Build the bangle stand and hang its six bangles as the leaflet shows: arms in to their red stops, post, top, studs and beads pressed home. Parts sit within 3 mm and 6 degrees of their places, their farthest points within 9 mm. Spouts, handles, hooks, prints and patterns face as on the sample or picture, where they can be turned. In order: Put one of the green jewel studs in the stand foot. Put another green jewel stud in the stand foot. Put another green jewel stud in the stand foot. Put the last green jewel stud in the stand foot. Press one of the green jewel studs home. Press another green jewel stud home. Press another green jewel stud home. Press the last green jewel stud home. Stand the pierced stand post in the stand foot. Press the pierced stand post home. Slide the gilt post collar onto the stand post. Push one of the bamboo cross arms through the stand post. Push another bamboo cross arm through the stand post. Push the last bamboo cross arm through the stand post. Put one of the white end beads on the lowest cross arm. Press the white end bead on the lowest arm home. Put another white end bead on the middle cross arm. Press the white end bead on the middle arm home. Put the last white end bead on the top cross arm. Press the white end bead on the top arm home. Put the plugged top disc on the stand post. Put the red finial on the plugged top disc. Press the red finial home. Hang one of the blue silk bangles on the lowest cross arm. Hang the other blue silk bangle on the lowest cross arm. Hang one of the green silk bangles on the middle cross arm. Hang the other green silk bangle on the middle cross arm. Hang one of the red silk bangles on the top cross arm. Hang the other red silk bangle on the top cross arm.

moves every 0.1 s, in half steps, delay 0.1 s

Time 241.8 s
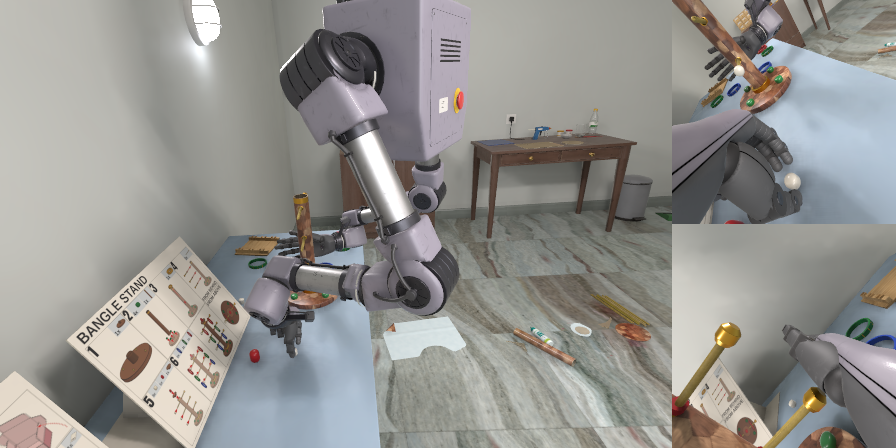C521 R459629518454500411411500546028t555604574i530640601m505654602r480644598l456623585e559586512 L463653432500600500498500400030t515476624i522430625m505430625r489460566l473462559e529579379

Ri500499500 L500510500
Ri500503496 Lt500496500i499505500m500504500
Lt500497500i499505500m500504500
Lt500497501i499505500m500504501
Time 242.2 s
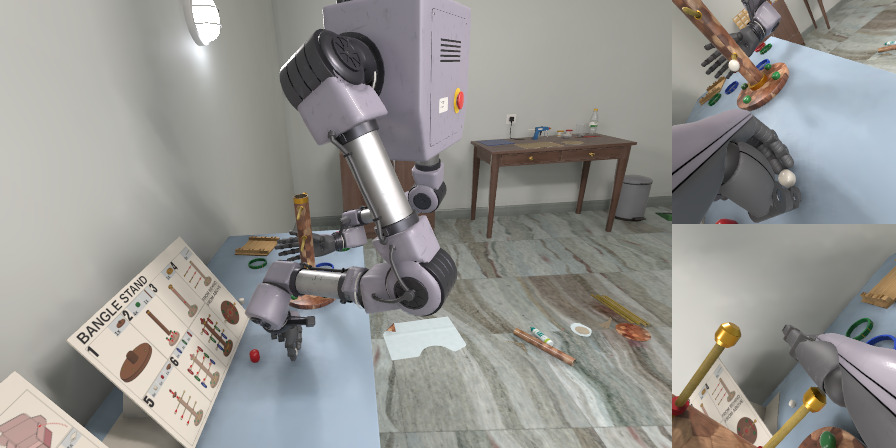C521 R460629518454500411411500546028t555604574i530639602m505654602r480644598l456623585e559586512 L463654432500600500498500400021t515471624i522436626m505435625r489460566l473462559e529579379

Lt500497501i499506500m500504501
Ri500499500 Lt500496500i499506500m500505500
Ri500503496 Lt500494500i499506500m500506500
R504494505499500503500 Lt500499499i500501499m500506499
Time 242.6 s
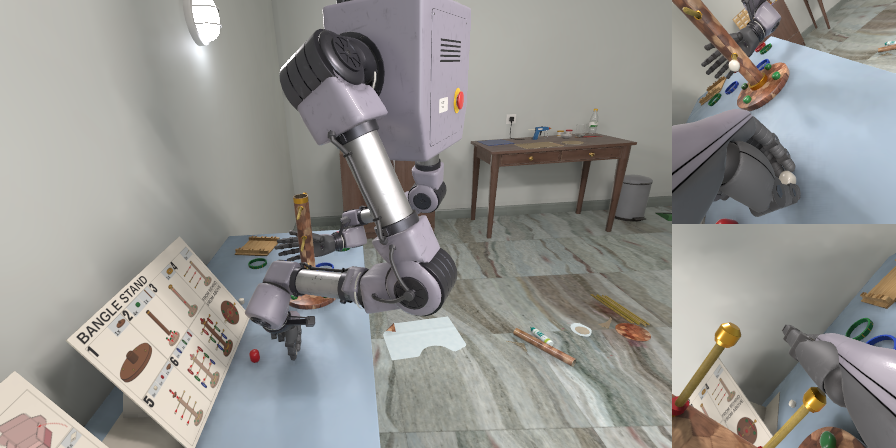C521 R460629518454500411411500546028t555604574i530639602m505654602r480644598l456623585e559586512 L463654432500600500498500400013t515469625i521442626m505440626r489460566l473462559e529579379

R509488511499500507500 Lt501493498i500504498m500503498
R517476521500502515500 L502496499t502485495i499507497m500505497r500500497l500500498
R524462527501502523500 L500490500t502481494i499509497m500506496
R529450522502500530500i500499500 L502482504506498498500t501484495i499508497m500506497r500500497l500500497
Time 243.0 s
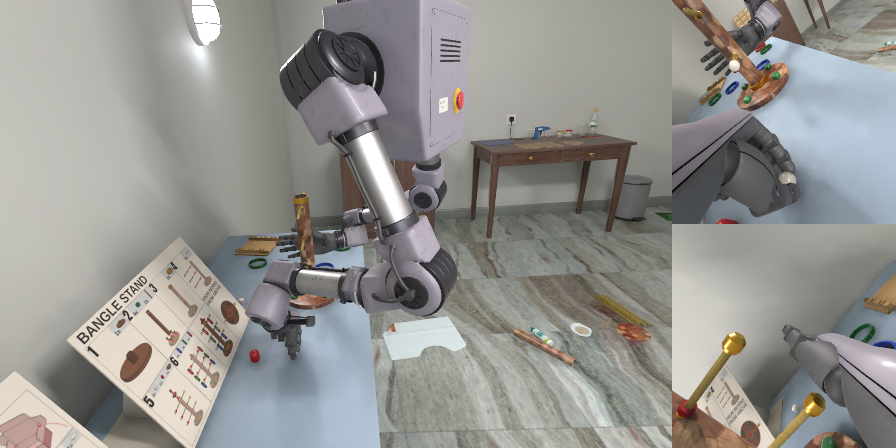C521 R462625521453496412412493547029t555604574i530641600m505654602r480644598l456623585e562585516 L463654432500600500498500400010t515467624i521443625m505441625r489460565l473462558e529579379

R528446514501500532500i500503496 L501474508511496495500t501486496r500500497
R517442499499500533500 L500468511518492492500m500507497r500500497l500500498
R505440487497500534500 L500466515526488489500r500500497l500500498
R486442478499500533500 L501468517531486487500t502484495r500500497l500500498
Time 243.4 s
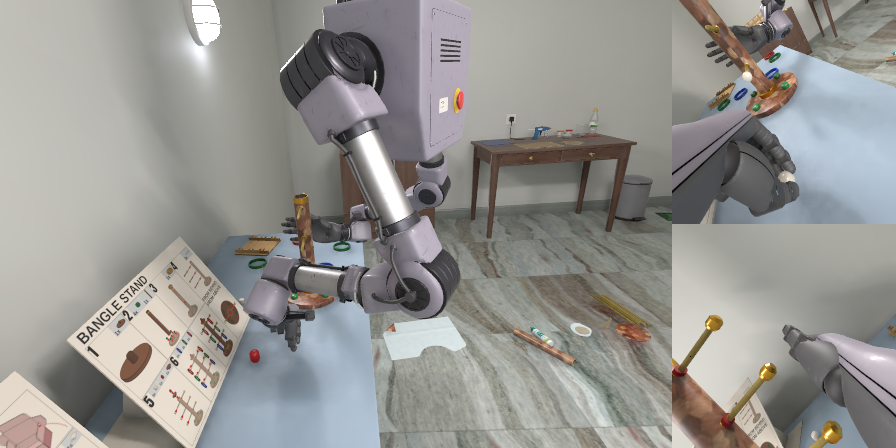C521 R467613523455486412416472547029t555604574i530640601m505654602r480644598l456623585e564584518 L463648434504599510503510401010t515467624i521444625m505441625r489460561l473462556e528577372

R471452473499500529500i500499500 L501470517531486487500t502482494i499509497m500508496l500500498
R471464478499500522500i500502497 L501470519531488487500t502480493i499510497m500509496r500499497l500499498
R477476486499500513500i500503496 L502470521533488486500l500499498
R488488492 L504470520533486486500l500499498
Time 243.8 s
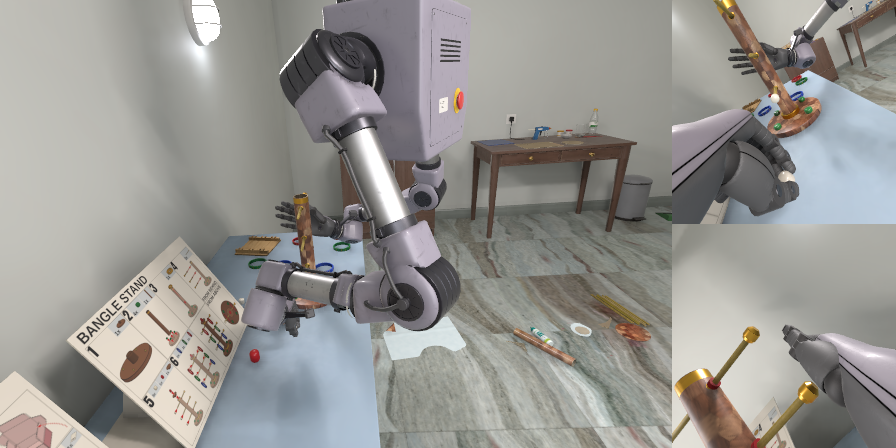C521 R462603518459477412423457547028t555604574i530639602m505654602r480644598l456623585e559585515 L464641439512594533514532406009t515466624i521444626m505441625r488459557l473462553e524575362

L504470520531486487500i499510496r500499499
L504472520531488487500
L502472521533488486500r500498499l500499499
L502472521533486486500
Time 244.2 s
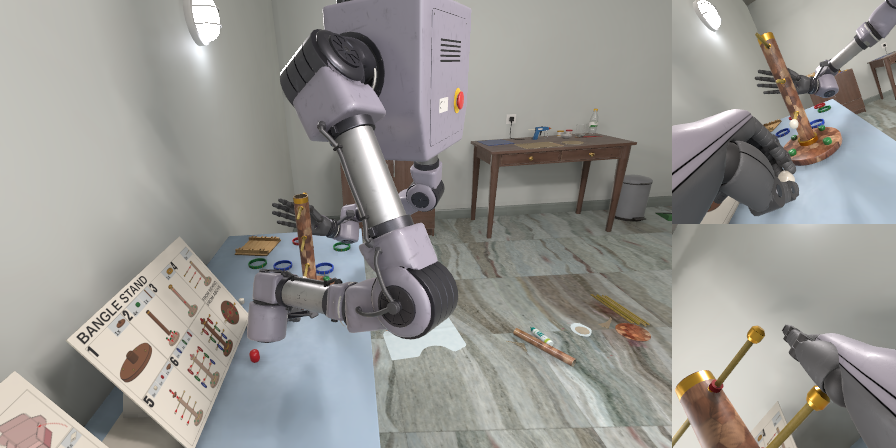C521 R461602517459477412423456547028t555604574i530640601m505654602r480644598l456623585e558585515 L465634444516582555527550418009t515466624i521444625m505441625r488458556l473461552e521573356

L504472520531486487500
L505472522531486487500
L505472522531488487500
L505472522533488486500
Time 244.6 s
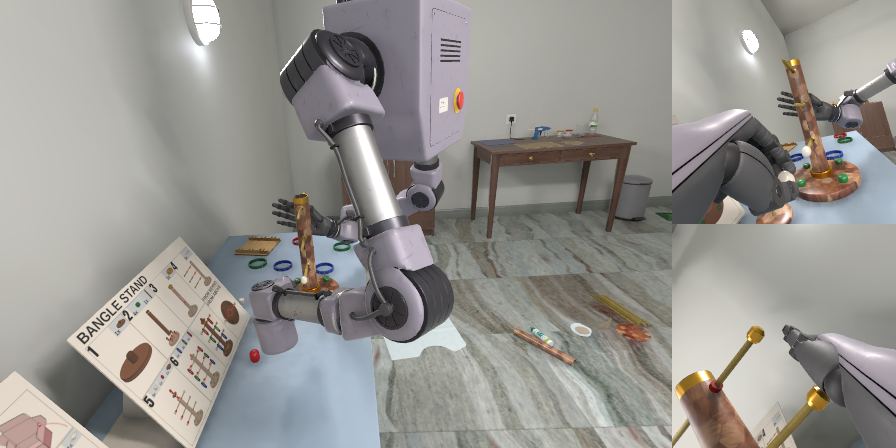C521 R461602517459477412423456547028t555604574i530640601m505654602r480644598l456623585e558585515 L466627450516565574540564435009t515466624i521444625m505441625r488457556l472460551e520572355

L505472522533488486500
L503472523533486486500
L503472523531486487500
L505472522531488487500
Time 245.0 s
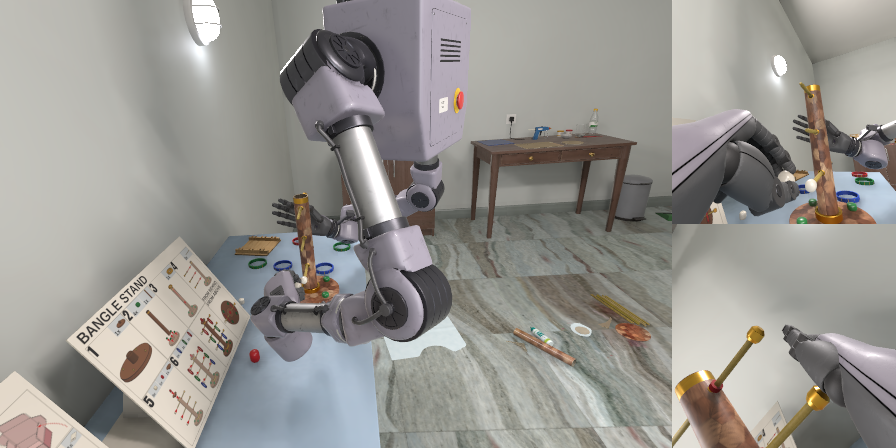C521 R461602517459477412423456547028t555604574i530640601m505654602r480644598l456623585e558585515 L466620455514543589553573456009t515466624i521444625m505441625r488457556l472460551e521574358

L506472524531488487500
L506474524531488485500
L506474524531488487500
L505474522531488487500
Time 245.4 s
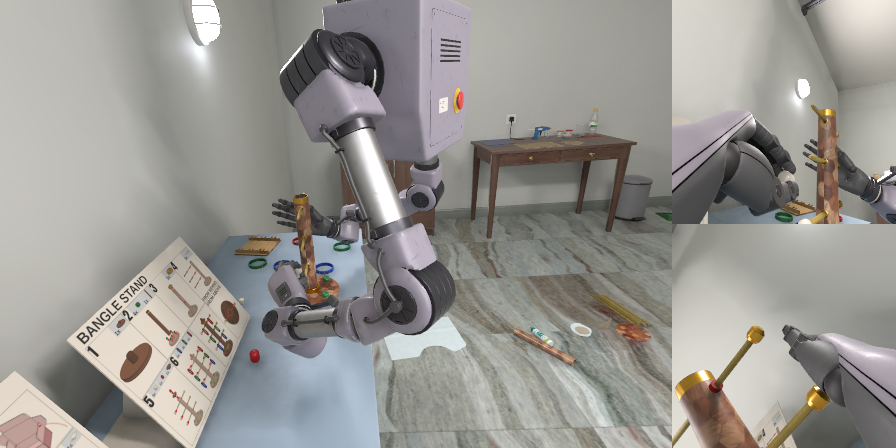C521 R461602517459477412423456547028t555604574i530640601m505654602r480644598l456623585e558585515 L467614460508521597563575479009t515466624i521444625m505441625r488457556l472460551e525576366

L505474522529488488500
L505480517522490491500
L503488512515494494500
Ri500499500 L500494506507498497500
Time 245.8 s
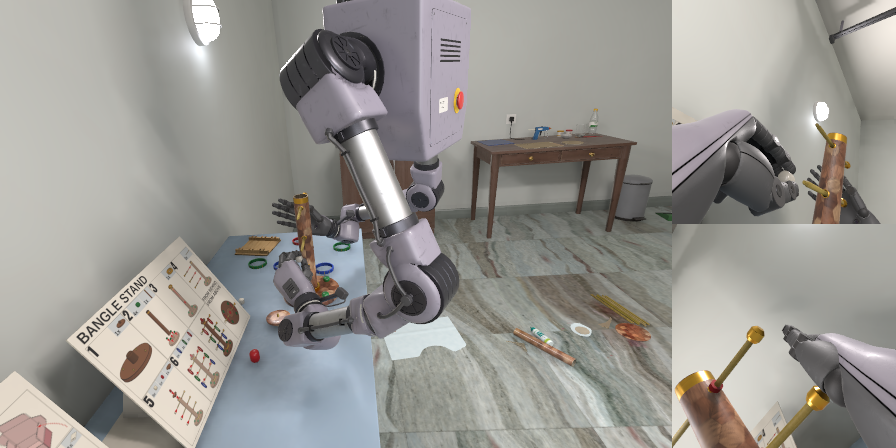C521 R461602517459477412423456547028t555604574i530640601m505654602r480644598l456623585e558585515 L468608464501502600570572498009t515466624i521444625m505441625r488457556l472460551e528578374

Ri500503496
L500500500
hold
hold
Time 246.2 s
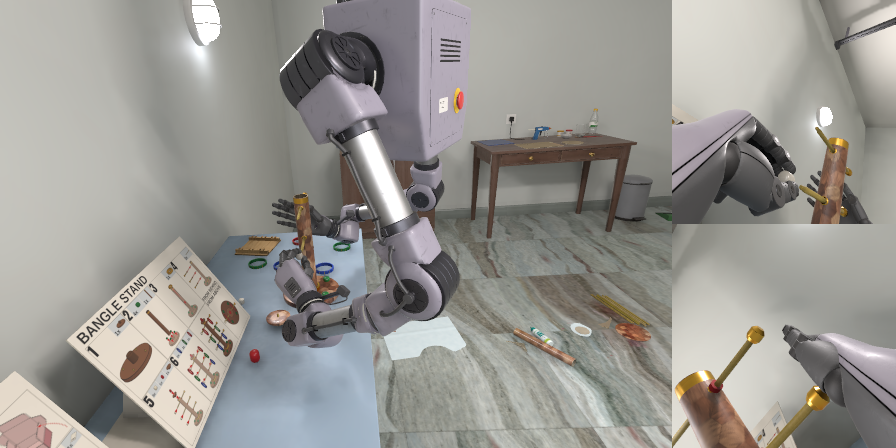C521 R461602517459477412423456547028t555604574i530640601m505654602r480644598l456623585e558585515 L468608465500500600570571500009t515466624i521444625m505441625r488457556l472460551e528578374

R500500494
R498500486i500499500 L501500502
R497502477i500503496 L502500506
R497502473 L504500509
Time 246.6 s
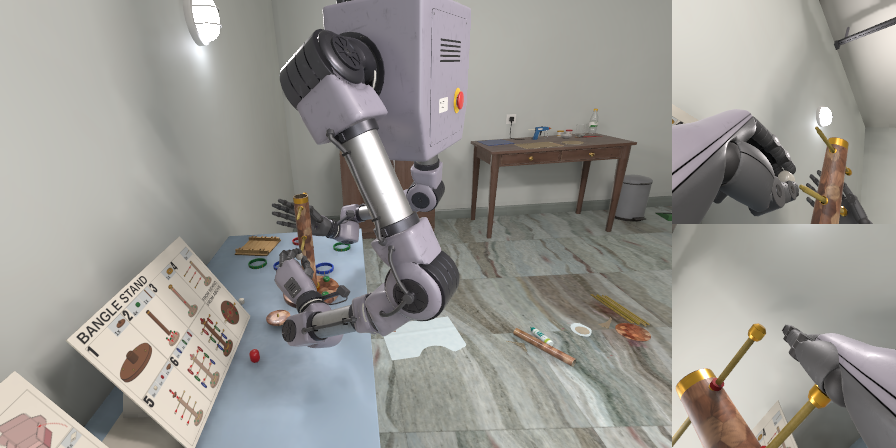C521 R461602515459477412423456547028t555604574i530639602m505654602r480644598l456623585e559586513 L468608465500500600570571500009t515466624i521444625m505441625r488457556l472460551e528578375

R500500478 L504500509
R501500487 L504498509
R500500494 L503498512
Ri500499500 L502500514
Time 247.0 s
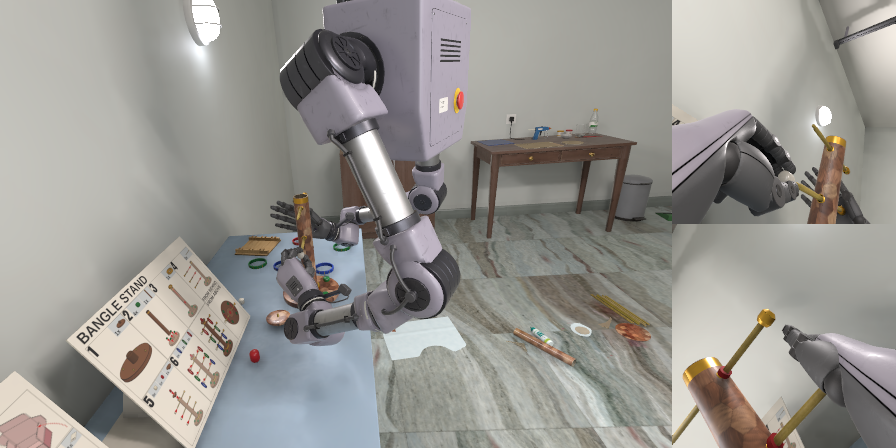C521 R461602511459477412423456547029t555604574i530640601m505654602r480644598l456623585e559586510 L469607467500500600570571500009t515466624i521444625m505441625r488457556l472460551e529578377

Ri500503496 L501502513
L501500513
L499500513
L499500513
